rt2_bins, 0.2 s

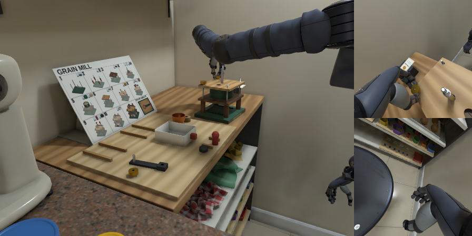R 96 -290 488, -37 0 -93, 93 0 -37, 60, tips 15 9 125, 21 84 126, 4 85 125, -12 85 122, -28 87 109. L 644 17 1068, 0 0 -100, -3 100 0, 18, tips 15 -31 124, 24 -65 125, 6 -63 124, -10 -42 57, -22 -41 52. Camera -156 956 1308, 71 -61 -35, -65 -76 -1

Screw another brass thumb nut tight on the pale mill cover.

0 128 128 128 128 128 128 95 128 128 128 128 128 128 128 128 128 128 128 128 128 128 128 127 128 128 127 129 108 242 128 140 132 129 121 130 128 122 130 128 128 128 128 128 128
